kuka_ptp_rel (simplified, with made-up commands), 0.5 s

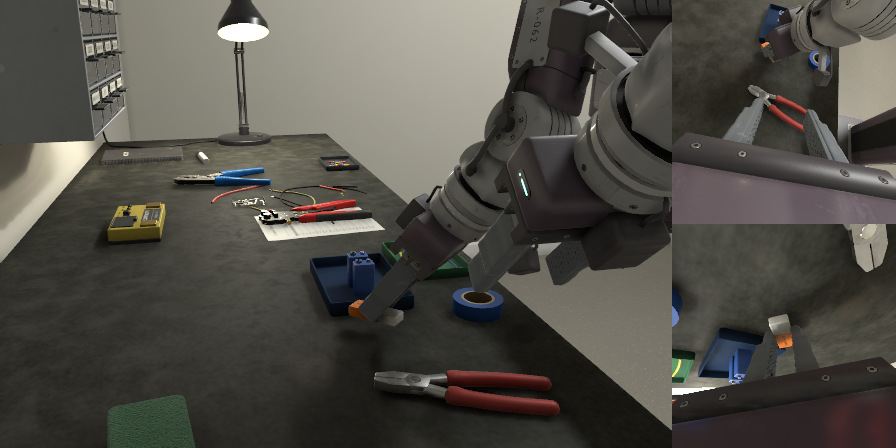R joints -39 71 88 -70 39 -33, 488 -38 39, 43 -41 -80, 70 72 1, 21. L joints 26 55 92 44 65 33, 439 187 167, 0 -71 -71, -100 0 0, 54. Torso joints 742. Camera 666 584 344, -19 -93 -31, -98 20 -1

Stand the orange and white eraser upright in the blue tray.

R: PTP_REL {A1 12.48, A2 -17.02, A3 11.04, A4 22.68, A5 -14.05, A6 -23.50}
R: GRIP(0.1)
L: PTP_REL {A1 0.04, A2 0.08, A3 -0.13, A4 -0.04, A5 0.08, A6 0.03}
